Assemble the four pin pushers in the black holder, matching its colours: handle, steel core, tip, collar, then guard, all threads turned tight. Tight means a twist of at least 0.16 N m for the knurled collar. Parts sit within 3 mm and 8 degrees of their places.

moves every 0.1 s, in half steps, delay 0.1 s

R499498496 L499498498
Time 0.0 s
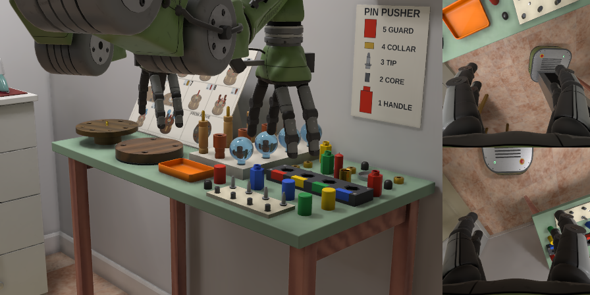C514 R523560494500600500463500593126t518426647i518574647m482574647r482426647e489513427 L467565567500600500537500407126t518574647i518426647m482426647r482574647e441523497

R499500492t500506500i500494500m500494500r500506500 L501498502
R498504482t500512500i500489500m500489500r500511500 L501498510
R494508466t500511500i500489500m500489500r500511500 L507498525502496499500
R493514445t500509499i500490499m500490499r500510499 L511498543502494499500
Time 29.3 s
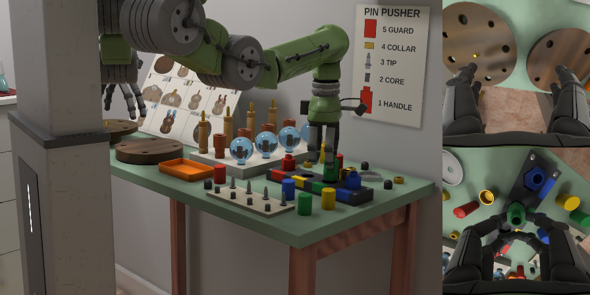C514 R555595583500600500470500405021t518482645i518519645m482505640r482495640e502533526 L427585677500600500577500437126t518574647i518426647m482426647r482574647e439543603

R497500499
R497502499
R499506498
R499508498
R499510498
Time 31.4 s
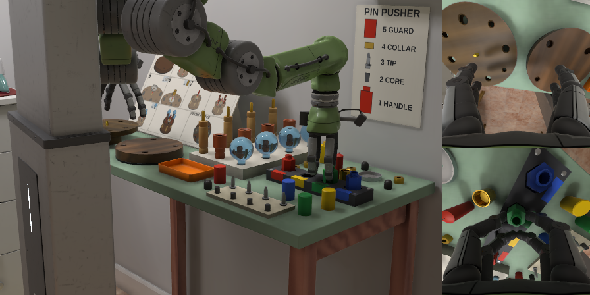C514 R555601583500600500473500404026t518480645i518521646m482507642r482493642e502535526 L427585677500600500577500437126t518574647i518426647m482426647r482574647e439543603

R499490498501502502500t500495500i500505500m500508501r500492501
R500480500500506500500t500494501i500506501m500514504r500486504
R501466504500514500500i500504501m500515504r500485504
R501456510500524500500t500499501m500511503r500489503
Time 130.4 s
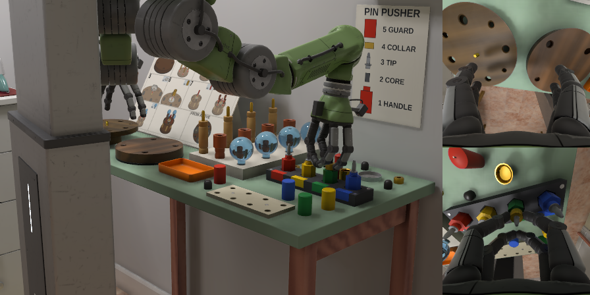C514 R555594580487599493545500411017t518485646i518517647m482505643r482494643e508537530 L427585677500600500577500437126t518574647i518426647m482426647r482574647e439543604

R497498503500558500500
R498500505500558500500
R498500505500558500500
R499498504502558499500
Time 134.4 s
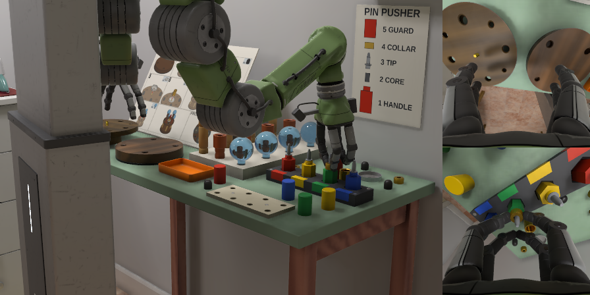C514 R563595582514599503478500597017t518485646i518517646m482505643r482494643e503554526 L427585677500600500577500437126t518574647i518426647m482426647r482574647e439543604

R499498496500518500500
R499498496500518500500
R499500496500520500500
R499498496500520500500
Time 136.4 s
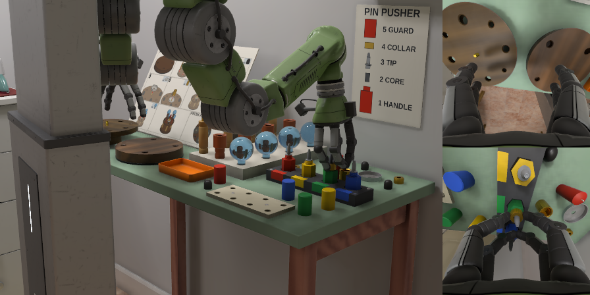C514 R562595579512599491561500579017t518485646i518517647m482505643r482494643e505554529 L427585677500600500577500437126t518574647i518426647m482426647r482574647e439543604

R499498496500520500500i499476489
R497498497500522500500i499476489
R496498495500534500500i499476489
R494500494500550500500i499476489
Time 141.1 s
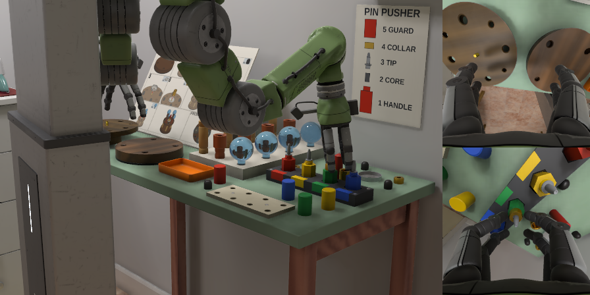C514 R563595582514599501496500600027t518479647i518522647m482521647r482479647e504553527 L427585677500600500577500437126t518574647i518426647m482426647r482574647e439543604

R493498511502392499500
R490500508502392499500
R489500506499392498500
R487500507499392498500
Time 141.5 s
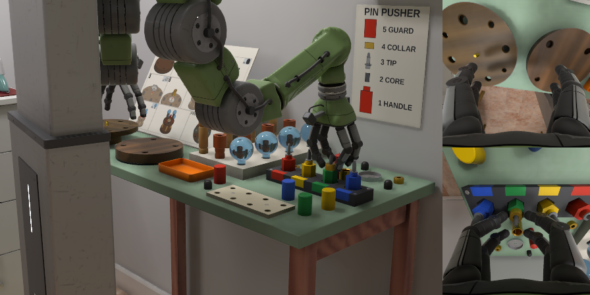C514 R561595584509599512424500565027t518479647i518522647m482521647r482479647e502553525 L427585677500600500577500437126t518574647i518426647m482426647r482574647e439543604

R486498503500392500500
R485498499500392500500
R486498496500392500500
R487500494500390500500
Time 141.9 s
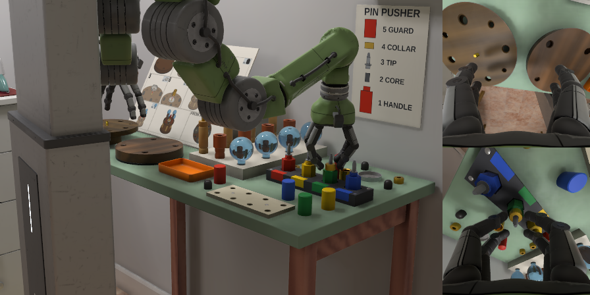C514 R558595585498599515401500488027t518479647i518522647m482521647r482479647e504551525 L427585677500600500577500437126t518574647i518426647m482426647r482574647e439543604

R487500492500390500500
R488498489500392500500
R489498487500392500500
R493498486502390499500
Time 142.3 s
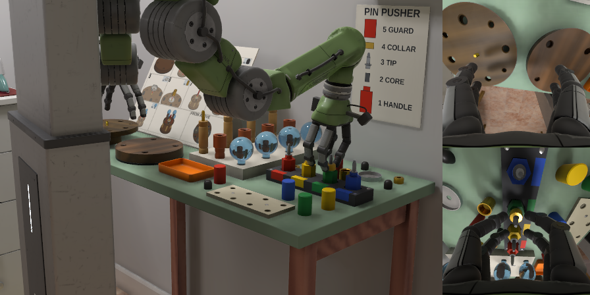C514 R556595584488599508441500419027t518479647i518522647m482521647r482479647e506546527 L427585677500600500577500437126t518574647i518426647m482426647r482574647e439543604

R495498487502390499500
R497500484500390500500
R500500483500392500500
R504498486500392500500
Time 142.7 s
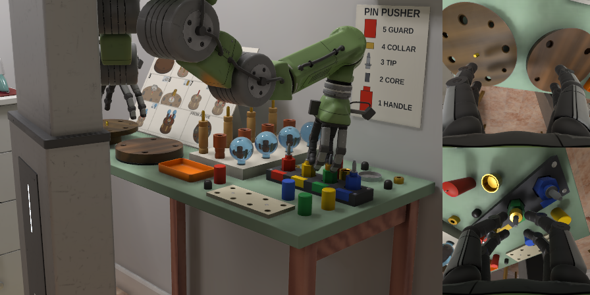C514 R555595580485599497520500402027t518479647i518522647m482521647r482479647e508541529 L427585677500600500577500437126t518574647i518426647m482426647r482574647e439543604

R506498487500394500500
R507498489500410500500
R506498492500434500500t500503500i500497500m500497500r500504500
R502500495500462500500t500505500i500494500m500495500r500506500
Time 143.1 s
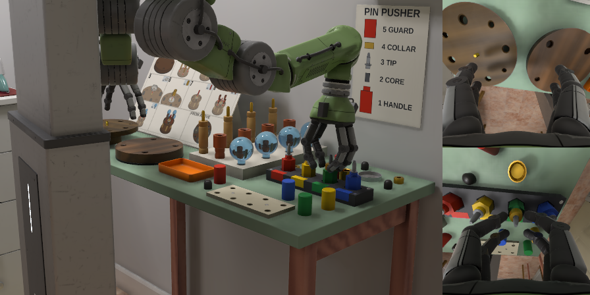C514 R556595578491599488579500439027t518479647i518522647m482521647r482479647e508536531 L427585677500600500577500437126t518574647i518426647m482426647r482574647e439543604

R501500496502484499500t500505500m500495500r500506500
Rt500505500i500494500m500495500r500506500
R499498498500500500500t501500500i500499500m500495500
Rt500504498i500493497m500495498r500505498
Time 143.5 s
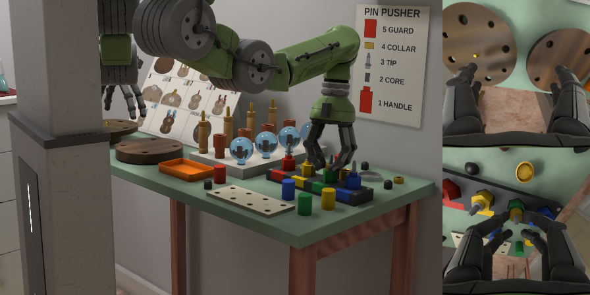C514 R557595578492599488586500450020t518483647i518518648m482515647r482486647e507535530 L427585677500600500577500437126t518574647i518426647m482426647r482574647e439543604

R499500498t500511496i500484494m500488495r500513494
Rt500517493i500477490m500482491r500519490
Rt500517493i500476489m500483492r500517491
Rt500517493i500474488r500514493
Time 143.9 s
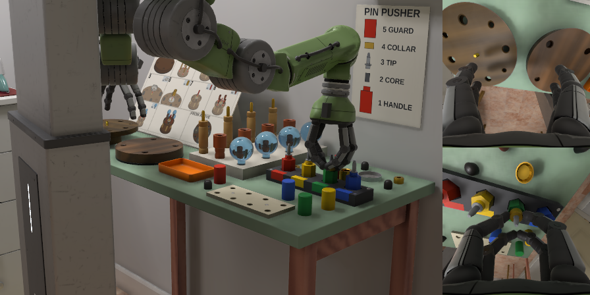C514 R557595578492599487586500449017t518484647i518517647m482506643r482495643e508535531 L427585677500600500577500437126t518574647i518426647m482426647r482574647e439543604

R497498499500502500500
R497498499500512500500
R496500499500526500500
R494500502500542500500
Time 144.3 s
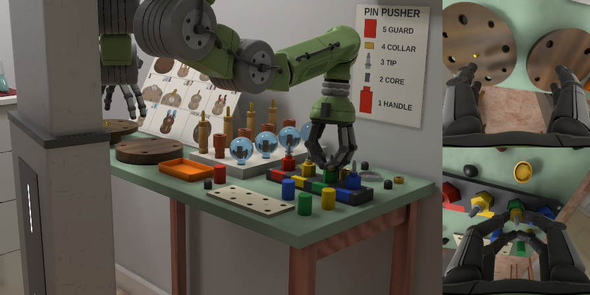C514 R557595578492599488583500444017t518484646i518517647m482506643r482495643e508535531 L427585677500600500577500437126t518574647i518426647m482426647r482574647e439543604

R492498503500554500500
R495498504502558499500
R495500504502558499500
R496498506500558500500
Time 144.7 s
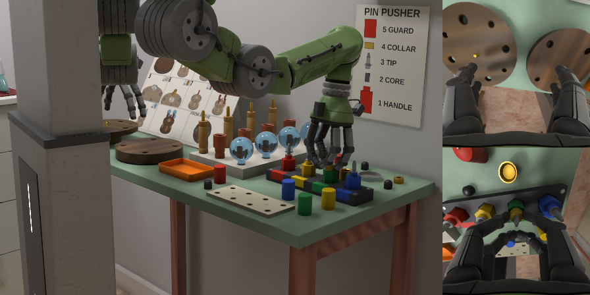C514 R555595579488599492554500416017t518484647i518517647m482506643r482495643e508537530 L427585677500600500578500437126t518574647i518426647m482426647r482574647e439543604

R498498505500558500500
R498500505500558500500
R498500505500556500500
R498500505500556500500
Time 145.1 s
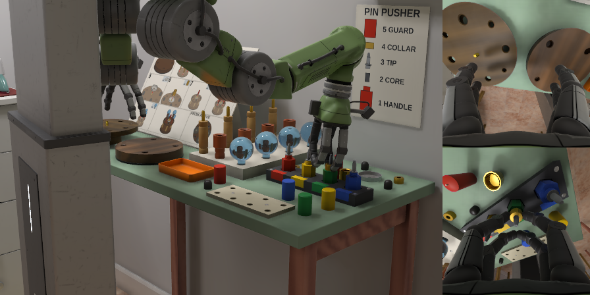C514 R555595581486599498513500401017t518484647i518517647m482506643r482495643e508540530 L427585677500600500577500437126t518574647i518426647m482426647r482574647e439543604

R499500504501558502500
R499500504503558501500
R500500506502558499500
R499498498500496500500
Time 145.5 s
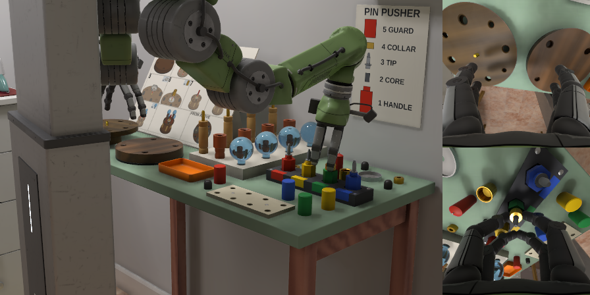C514 R555595583486599505470500405017t518484647i518516646m482506643r482495643e507543529 L427585677500600500577500437126t518574647i518426647m482426647r482574647e439543604

hold
hold
hold
hold
Rt500518492i500476489
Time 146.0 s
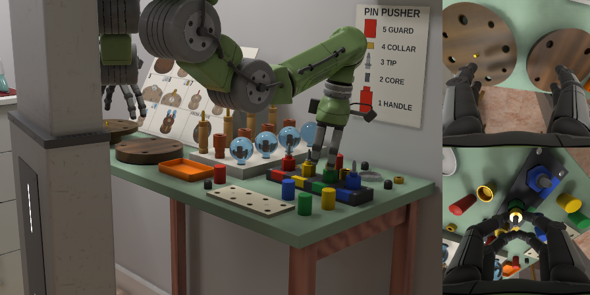C514 R555595582485599504477500403017t518484647i518516646m482506643r482495643e508543529 L427585677500600500577500437126t518574647i518426647m482426647r482574647e439543604

Rt500515494i500479492m500488495r500512495
Rt500506498i500491497m500495498r500505498
Rt500499500i500500499m500501500r500499500
Rt500499500i500501500
Rt500498500i500501500m500501500r500499500
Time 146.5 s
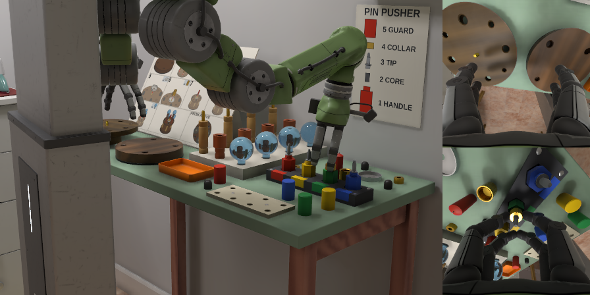C514 R555595582485599504477500403019t518483647i518518647m482507644r482494644e508543529 L427585677500600500577500437126t518574647i518426647m482426647r482574647e439543604

Rt500498500i500501500m500502500r500498500
Rt500496500i500504500m500505500r500495500
Rm500509501r500489501
Rt500499499m500510502r500489502
Ri500500499m500508502r500491502
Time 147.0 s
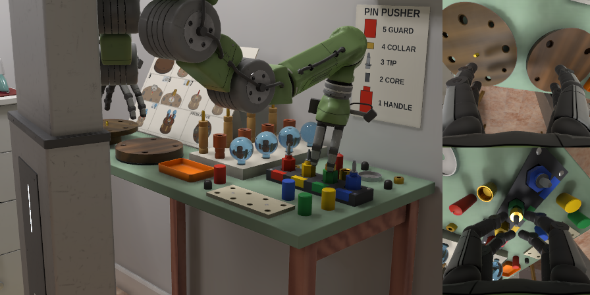C514 R555595582485599504477500403027t518478647i518521647m482513644r482489644e508543529 L427585677500600500577500437126t518574647i518426647m482426647r482574647e439543604

Ri500499500r500495502
Ri500499500m500503501r500497501
hold
hold
R499500496500496500500
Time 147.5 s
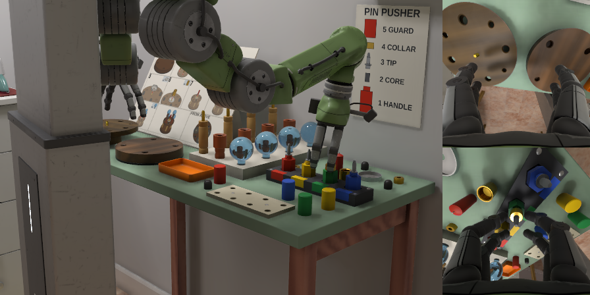C514 R555595582485599504477500403027t518479646i518521647m482521646r482480646e508543529 L427585677500600500577500437126t518574647i518426647m482426647r482574647e439543604

R499500496500492500500r500499500
R499498496500490500500
R497498497500490500500
R497500497500488500500
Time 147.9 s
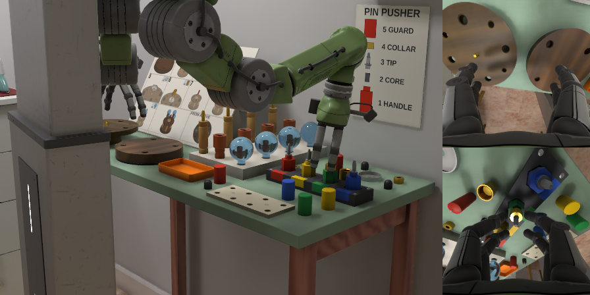C514 R555595582485599503481500402027t518479646i518521647m482521646r482479646e508543529 L427585677500600500577500437126t518574647i518426647m482426647r482574647e439543604

R499500496500488500500t500502500i500497500m500498500r500502500
R499498496500490500500t500507500i500495500m500496500r500508500
R499498496502492499500t500509500i500495500m500496500r500510500
Rt500504500i500495500m500495500r500505500
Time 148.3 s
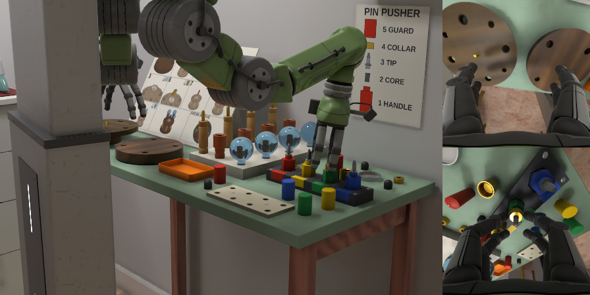C514 R555595582485599501490500401022t518481646i518519647m482520646r482481646e508542529 L427585677500600500578500437126t518574647i518426647m482426647r482574647e439543604

R499500496500498500500t500498500i500499499m500496500r500504500
Rm500495500
R499500498t500505499i500494498m500497499r500504499
Rt500513496i500486496m500489496r500511495
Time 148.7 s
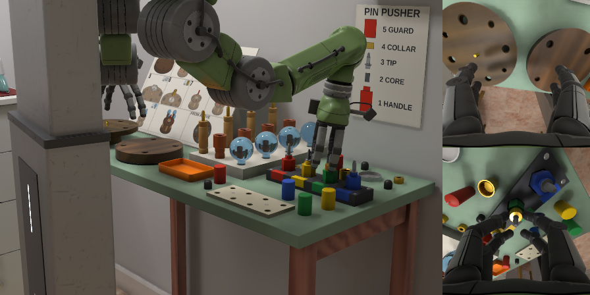C514 R555595582485599501492500400021t518481647i518519647m482514646r482487647e508542529 L427585677500600500578500437126t518574647i518426647m482426647r482574647e439543604

R499498498500502500500t500518493i500478491m500483491r500519490
R498500501500514500500t500518492i500475489m500482491r500518490
R499500503500528500500r500514493
R501498502500542500500i500475489
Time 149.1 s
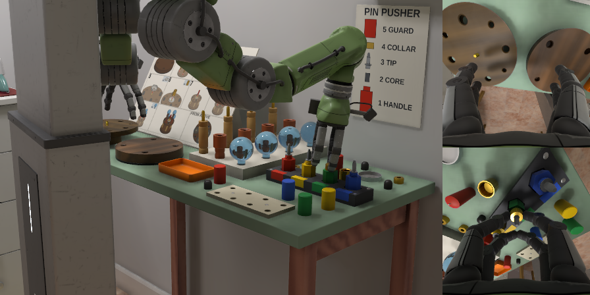C514 R555595582485599502488500401017t518485646i518518647m482507643r482496643e508543529 L427585677500600500577500437126t518574647i518426647m482426647r482574647e439543604

R501498504500552500500
R502500506500558500500
R504500505500558500500
R503498503500558500500
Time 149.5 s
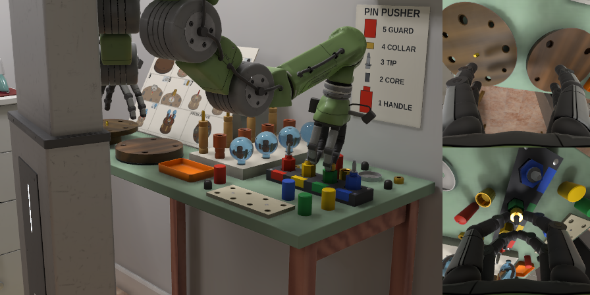C514 R555595583487599507453500412017t518485646i518517647m482507643r482496643e507545528 L427585677500600500577500437126t518574647i518426647m482426647r482574647e439543604

R503498503500558500500
R503500503500560500500
R503500503500560500500
R505500502500558500500
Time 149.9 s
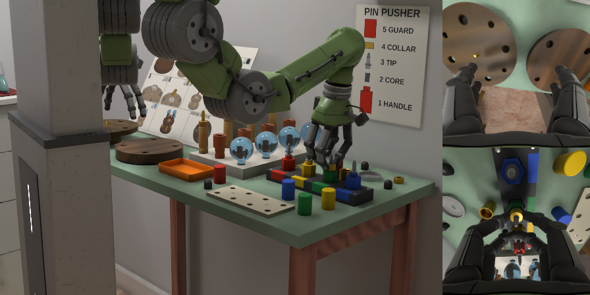C514 R556595585491599512419500441017t517484647i518517646m482507643r482496643e506548527 L427585677500600500577500437126t518574647i518426647m482426647r482574647e439543604

R497498497500482500500
hold
hold
Ri499476490
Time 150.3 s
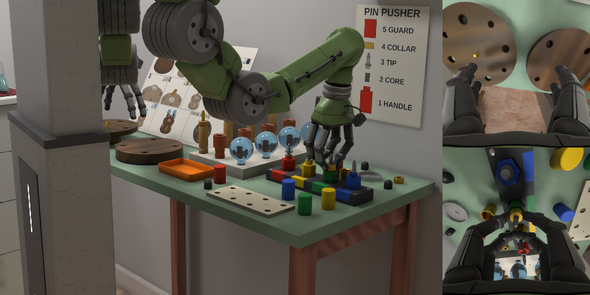C514 R557595585491599512418500443017t517484647i518517646m482507643r482496643e506548527 L427585677500600500577500437126t518574647i518426647m482426647r482574647e439543604

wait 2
Rt501511496i499485495m500492496r500508496
Rt500502499i500497499m500498499r500502499
Rt500499500i500501500m500501500r500499500
Rt500499500i500501500m500501500r500499500
Rt500498500i500502500m500502500r500498500
Rt500498500i500502500m500502500r500498500
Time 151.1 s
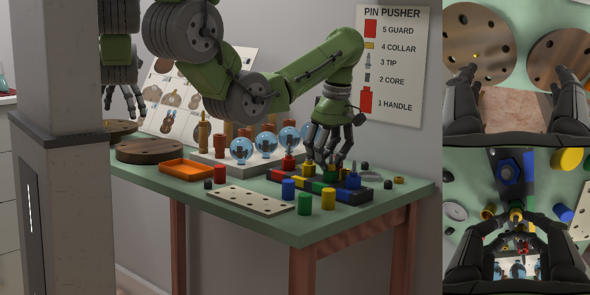C514 R557595585491599512418500443021t517482647i518518647m482509644r482494643e506548527 L427585677500600500577500437126t518574647i518426647m482426647r482574647e439543604

Rt501496499i500505499m500507501r500490501
Rt501498499i500503499m500509502r500488502
Rt501499500i500501500m500509502r500489503
Rm500506502r500493502
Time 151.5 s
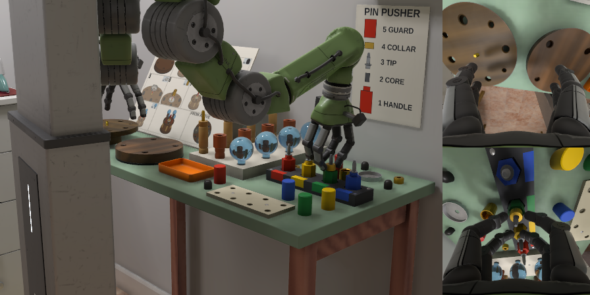C514 R557595585491599512418500443028t518479646i518522646m482514644r482486644e506548527 L427585677500600500577500437126t518574647i518426647m482426647r482574647e439543604

Rm500504501
Rr500498501
hold
hold
R497500499502498499500
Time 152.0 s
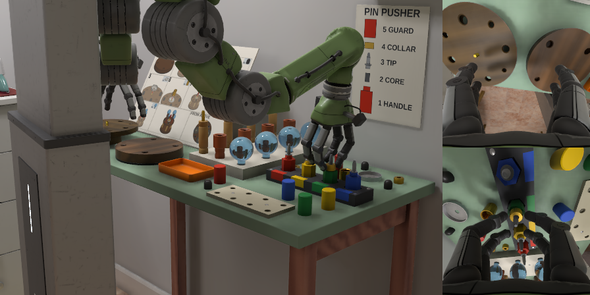C514 R557595585491599512418500443027t518479647i518522647m482521646r482479647e506548527 L427585677500600500577500437126t518574647i518426647m482426647r482574647e439543604

R498500501502494499500t500503500i500497500m500498500r500503500
Rt500506500i500495500m500496500r500505500
Ri500495500r500506500
Rt500506500i500495500m500496500r500506500
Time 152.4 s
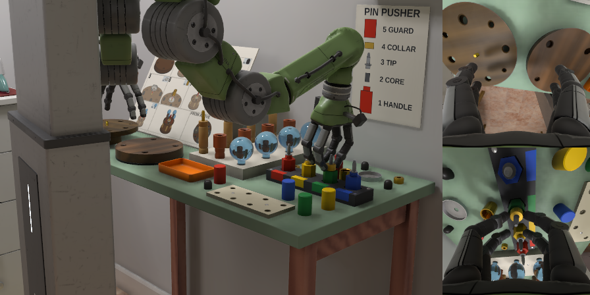C514 R556595585491599512419500441021t518482647i518519647m482519646r482482647e506548527 L427585677500600500577500437126t518574647i518426647m482426647r482574647e439543604

Rt500500499i500500499m500496501r500506500
Rt500500499i500500499m500496500r500505499
Rm500495500r500504500
Rt500502499i500498499m500498499r500502499
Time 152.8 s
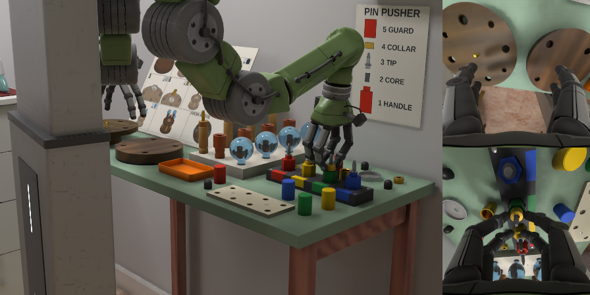C514 R556595585491599512419500441021t518483647i518520647m482514647r482489647e506548527 L427585677500600500577500437126t518574647i518426647m482426647r482574647e439543604

Rt500515494i500479492m500481491r500519491
Rt500527486i500462479m500465478r500535477
Rt500534479i500452467m500460468r500540467
Rm500463471r500537469
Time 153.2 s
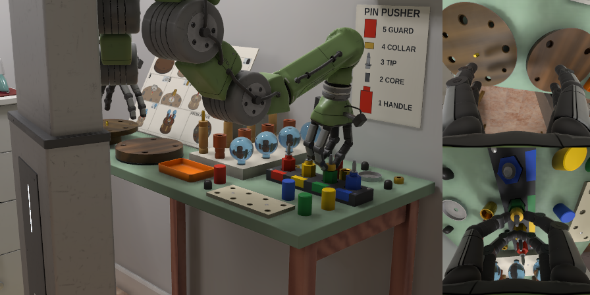C514 R556595585491599512419500441017t518486646i518519646m482506643r482497643e506549527 L427585677500600500577500437126t518574647i518426647m482426647r482574647e439543604

Rt501532480m500463471r500537470
Ri500451466
Rt501531481
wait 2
R500498500502514499500
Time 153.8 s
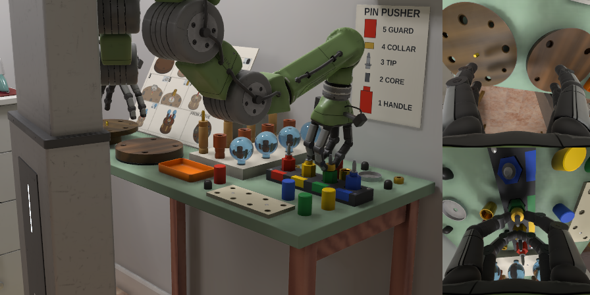C514 R556595585491599512419500441017t518487645i518519646m482506643r482497643e506548527 L427585677500600500577500437126t518574647i518426647m482426647r482574647e439543604

R503498501502530499500
R503498501502538499500
R503498501501542497500
R504498499499536498500
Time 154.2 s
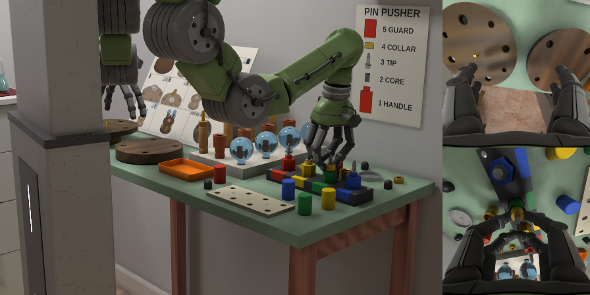C514 R557595586493599514408500460016t518487645i518518646m482506643r482497643e505549527 L427585677500600500578500437126t518574647i518426647m482426647r482574647e439543604

R503498497500528500500
R499498498502516499500
hold
hold
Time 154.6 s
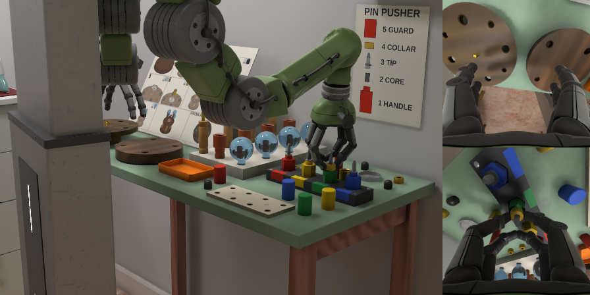C514 R558595586496599515403500475015t518486645i518517646m482506643r482497643e505551526 L427585677500600500578500437126t518574647i518426647m482426647r482574647e439543604

R499498496500502500500
Rt501525487i500462478m500470480r500530479
Rt500509497i500485495m500489495r500511495
Rt500499500i500500501m500500501r500500501
Ri500501500m500501500r500499500
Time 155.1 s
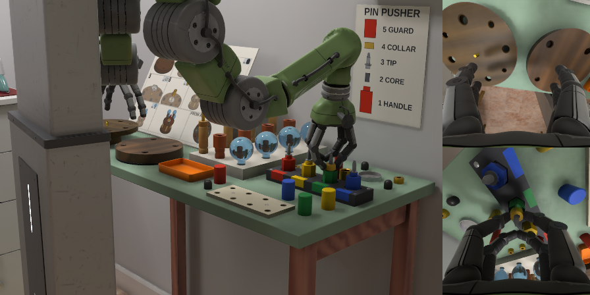C514 R558595586496599515403500476017t517485646i518518646m482507644r482496644e505550526 L427585677500600500578500437126t518574647i518426647m482426647r482574647e439543604

Rt501499499i500502500m500501499r500499499
Rt501499499i500502499m500501499r500499499
Rt500497499i500504499m500503499r500497499
Ri500503500
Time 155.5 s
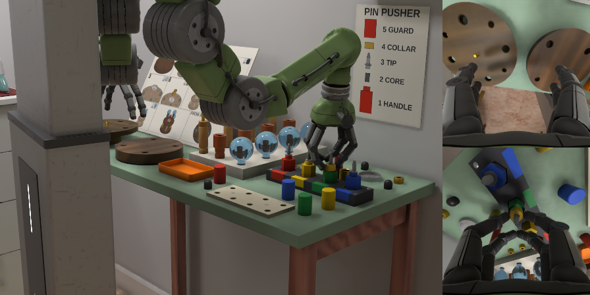C514 R558595586496599515403500476022t518482645i518520646m482509643r482494644e505551526 L427585677500600500577500437126t518574647i518426647m482426647r482574647e439543604

Ri500502500m500503500r500497500
Rt501500501i500499501m500507502r500490502
Rt501500501m500508503r500489503
Rt501499501m500507502r500490502
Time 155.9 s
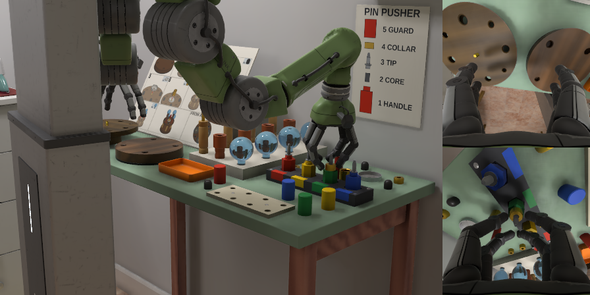C514 R558595586496599515403500476026t518480646i518522646m482514644r482487644e505551526 L427585677500600500577500437126t518574647i518426647m482426647r482574647e439543604

Rm500505502r500494502
hold
Rm500502501
Rr500499500
R499498498500496500500
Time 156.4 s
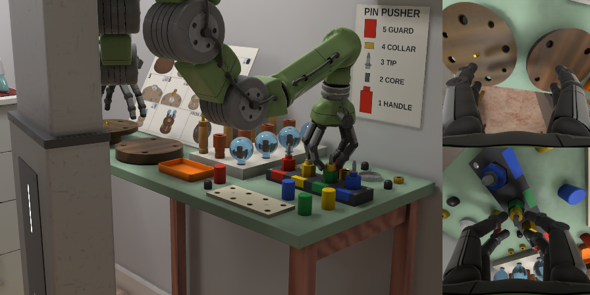C514 R558595586496599515403500476026t518479646i518521647m482521647r482479647e505551526 L427585677500600500577500437126t518574647i518426647m482426647r482574647e439543604

R499498498500494500500t500502501i500497500m500497500r500503500
Rt500504500i500494500m500495500r500505500
Rt500505500m500495500
Rt500505500i500497500m500495500r500505500
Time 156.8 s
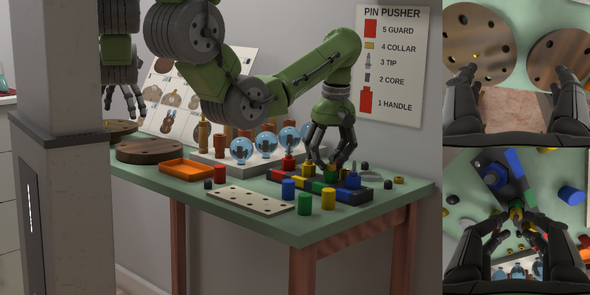C514 R558595586496599515404500474021t518482647i518518647m482518647r482482647e505550526 L427585677500600500577500437126t518574647i518426647m482426647r482574647e439543604

Rt500500499i500500499m500495500r500505500
Rt500499500m500495500r500505500
Rt500502500i500496499m500499500r500501500
Rt500516494i500478491m500482491r500518491
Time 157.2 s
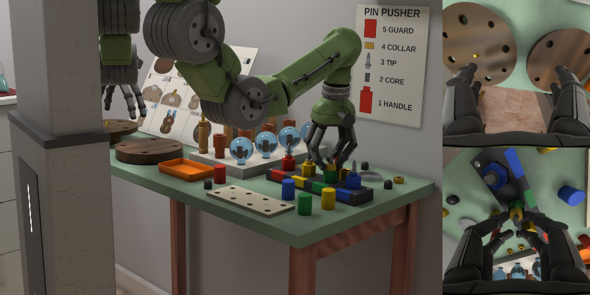C514 R558595586496599515404500474021t518482647i518519647m482512647r482487647e505550526 L427585677500600500577500437126t518574647i518426647m482426647r482574647e439543604

Rt500529486i500461478m500466478r500534478
Rt500536477i500451465m500459467r500541468
Rt500535478i500452466m500464471r500536472
Ri500451465m500464472r500536472
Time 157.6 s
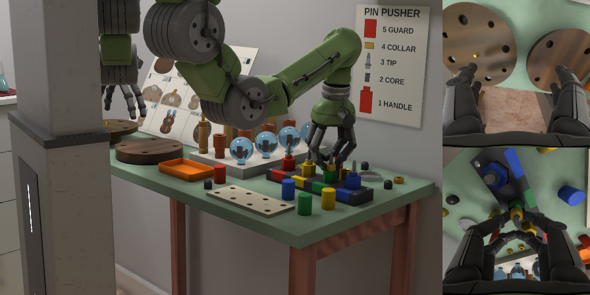C514 R558595586496599515404500474016t518486646i518517646m482504642r482495642e505550526 L427585677500600500577500437126t518574647i518426647m482426647r482574647e439543604

Rt500533479
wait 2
R501498497499514498500
R502498499499528498500
R504498499500536500500
